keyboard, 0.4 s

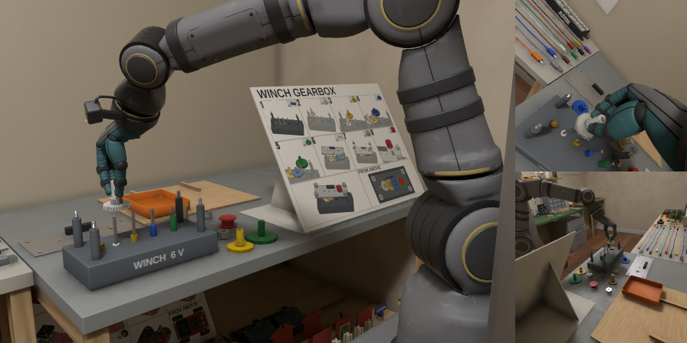R -213 166 678, 0 100 1, -65 -1 76, 6, tips 13 30 104, 20 49 105, 5 49 105. Base. Camera 290, 0 20 98, 100 1 0

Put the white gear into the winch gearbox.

> f1 s3 x6
